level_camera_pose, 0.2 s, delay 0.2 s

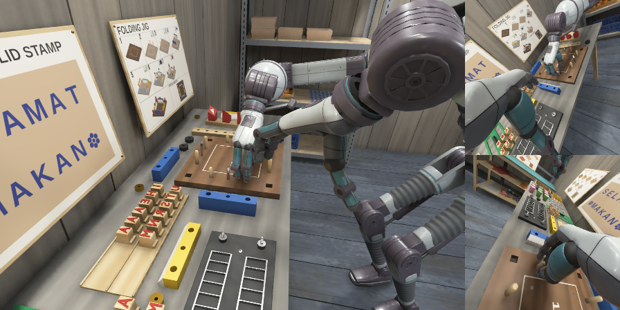R 47 425 649, -3 100 -7, -45 -8 -89, 18, tips 21 40 153, 34 78 155, 9 78 154. L 125 267 382, 0 100 0, 63 0 -78, 119, tips 21 35 139, 30 -149 140, 6 -150 141. Camera 479, 1 50 87, 100 -1 0
R512606412497600493455492411018t500500500i500500500m500500500 L531567345500600500563500422119t500500500i500500500m500500500

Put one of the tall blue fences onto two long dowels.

R512605412497600493455492411020t500499500m500501500 L531567346500600500564500423119t500497501i500502501m500502500
